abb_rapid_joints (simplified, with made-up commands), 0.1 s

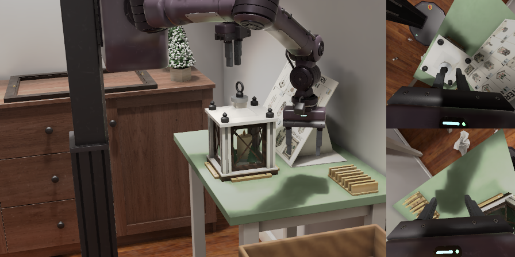R joints 99 52 -125 100 -62 1 73, 461 -289 134, 0 0 -100, -89 45 0, 66. L joints 134 12 -114 121 -56 30 -41, 348 0 334, 0 0 -100, 86 50 0, 25. Torso joints 813. Base. Camera -124 -1646 682, 19 93 -31, 98 -21 -4
T_ROB_R: MoveAbsJ [99.3,52.2,-125.2,100.1,-61.7,0.5,73.1], v10, fine, tool0;
T_ROB_R: g_MoveTo 66.4;
T_ROB_L: MoveAbsJ [134.4,12.1,-113.9,120.5,-56.0,30.3,-41.2], v10, fine, tool0;
T_ROB_L: g_MoveTo 24.7;
Set_torso [813.3];
Set_base [0.0,0.0,0.0];

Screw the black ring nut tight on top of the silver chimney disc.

T_ROB_R: MoveAbsJ [99.4,52.2,-125.2,100.2,-61.7,0.5,73.0], v10, fine, tool0;
T_ROB_L: MoveAbsJ [136.8,19.4,-114.2,125.7,-58.5,31.4,-36.1], v300, fine, tool0;
T_ROB_L: g_MoveTo 48.0;
Set_base [0.1,0.0,0.0];
